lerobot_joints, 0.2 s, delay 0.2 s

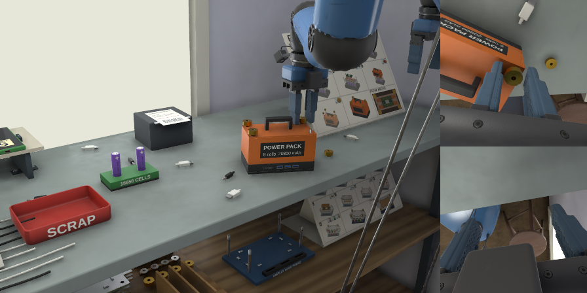R joints 40 2 113 0 -115 -40, 351 -443 189, 0 0 -100, 0 -100 0, 94. L joints -39 12 85 0 -97 -156, 415 -53 104, 0 0 -100, -25 -97 0, 30. Torso joints 830. Base. Camera -272 706 417, 75 -56 -36, -60 -80 0
{"right_j1.pos": 40.0, "right_j2.pos": 2.0, "right_j3.pos": 112.7, "right_j4.pos": 0.0, "right_j5.pos": -114.6, "right_j6.pos": -40.0, "right_grip.pos": 100, "left_j1.pos": -38.8, "left_j2.pos": 11.9, "left_j3.pos": 84.8, "left_j4.pos": 0.0, "left_j5.pos": -97.0, "left_j6.pos": -155.8, "left_grip.pos": 31, "t1.pos": 830.4, "forward.pos": 0.0, "left.pos": 0.0, "turn_left.pos": 0.0}

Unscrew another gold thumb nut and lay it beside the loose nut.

{"right_j1.pos": 40.0, "right_j2.pos": 2.0, "right_j3.pos": 112.7, "right_j4.pos": 0.0, "right_j5.pos": -114.6, "right_j6.pos": -40.0, "right_grip.pos": 100, "left_j1.pos": -38.8, "left_j2.pos": 11.7, "left_j3.pos": 85.0, "left_j4.pos": 0.0, "left_j5.pos": -96.8, "left_j6.pos": -166.9, "left_grip.pos": 31, "t1.pos": 830.4, "forward.pos": 0.1, "left.pos": -0.1, "turn_left.pos": 0.0}
